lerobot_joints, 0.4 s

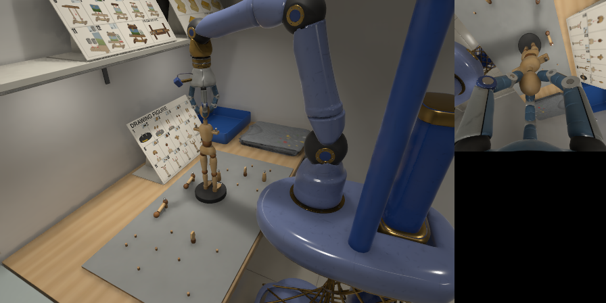R joints -6 10 -19 96 4 74 46, 469 -79 1172, 1 0 -100, 50 -87 0, 28, tips 0 -22 146, 19 11 146, -19 11 145. Torso joints 591. Base. Camera 44 690 1514, 35 -79 -50, -92 -40 -3
{"j1.pos": -5.9, "j2.pos": 10.4, "j3.pos": -19.5, "j4.pos": 95.8, "j5.pos": 3.8, "j6.pos": 73.9, "j7.pos": 45.9, "grip.pos": 20, "thumb_x.pos": 0.0, "thumb_y.pos": -22.0, "thumb_z.pos": 145.8, "index_x.pos": 19.1, "index_y.pos": 10.8, "index_z.pos": 146.0, "middle_x.pos": -19.2, "middle_y.pos": 11.0, "middle_z.pos": 145.4, "t1.pos": 590.8, "forward.pos": 0.0, "left.pos": 0.0, "turn_left.pos": 0.0}

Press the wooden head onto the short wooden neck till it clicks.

{"j1.pos": -5.8, "j2.pos": 10.9, "j3.pos": -19.4, "j4.pos": 97.1, "j5.pos": 3.9, "j6.pos": 72.2, "j7.pos": 45.7, "grip.pos": 9, "thumb_x.pos": 0.0, "thumb_y.pos": -8.4, "thumb_z.pos": 140.2, "index_x.pos": 2.5, "index_y.pos": 0.2, "index_z.pos": 137.3, "middle_x.pos": -4.1, "middle_y.pos": 1.9, "middle_z.pos": 137.8, "t1.pos": 590.6, "forward.pos": 0.0, "left.pos": -0.1, "turn_left.pos": 0.0}
